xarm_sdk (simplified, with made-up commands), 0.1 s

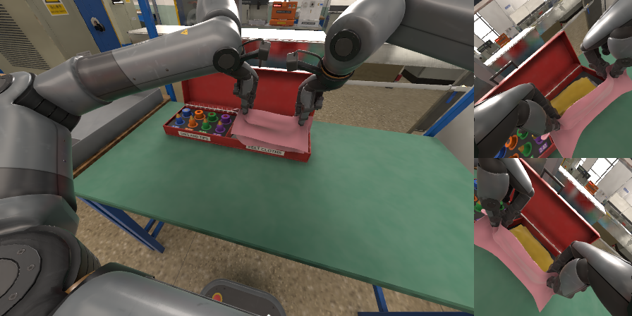R 544 -59 178, -10 -2 -100, 99 10 -10, 0, tips 16 41 122, 24 53 124, 6 52 123, -14 43 57. L 555 99 186, -11 -4 -99, -98 19 10, 0, tips 16 -40 124, 24 -51 125, 6 -50 124, -14 -43 56. Base. Head 14 46. Camera 129 20 418, 68 17 -72, 25 -97 0
right.set_servo_cartesian([543.6, -58.7, 177.8, -174.3, 0.5, 96.1])
right.set_gripper_position(0)
right.move_thumb(15.8, 41.5, 122.2)
right.move_index(24.0, 53.1, 124.4)
right.move_middle(5.6, 51.6, 123.4)
right.move_ring(-13.5, 42.6, 56.6)
left.set_servo_cartesian([555.2, 98.6, 185.8, 174.4, -3.2, -100.9])
left.set_gripper_position(0)
left.move_thumb(15.7, -39.7, 124.4)
left.move_index(23.8, -51.0, 125.1)
left.move_middle(5.6, -50.4, 124.2)
left.move_ring(-13.6, -42.8, 56.3)
base.move(0.0, 0.0, 0.0)
head.move(14.3, 45.7)

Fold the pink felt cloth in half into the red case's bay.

right.set_servo_cartesian([545.3, -58.3, 174.2, -174.3, 0.5, 96.1])
right.move_thumb(22.2, 74.7, 103.2)
right.move_index(22.2, 34.4, 115.3)
right.move_middle(5.6, 36.6, 114.3)
right.move_ring(-13.4, 42.6, 56.5)
left.set_servo_cartesian([556.8, 99.0, 181.6, 174.4, -3.2, -100.8])
left.move_thumb(22.9, -81.7, 100.7)
left.move_index(21.9, -28.3, 114.3)
left.move_middle(5.6, -33.1, 112.9)
left.move_ring(-13.5, -42.8, 56.2)
